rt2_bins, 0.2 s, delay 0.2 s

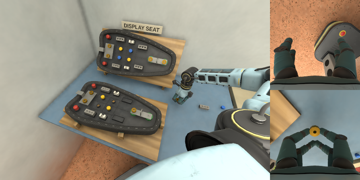R 336 -495 846, -8 -1 -100, 7 -100 0, 19, tips 18 -18 129, 19 17 130, -19 5 126, -19 -5 126. L 63 318 485, 0 0 -100, 48 -88 0, 112, tips 19 66 131, 19 -66 131, -19 -66 131, -19 66 131. Base. Head -29 50. Camera 118 -39 1451, 56 -31 -77, -48 -88 0

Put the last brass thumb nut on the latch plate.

0 127 162 142 129 129 185 246 128 128 128 128 128 128 128 128 128 128 128 128 128 128 128 128 128 128 0 128 128 128 128 128 128 128 128 128 128 128 128 128 128 128 128 128
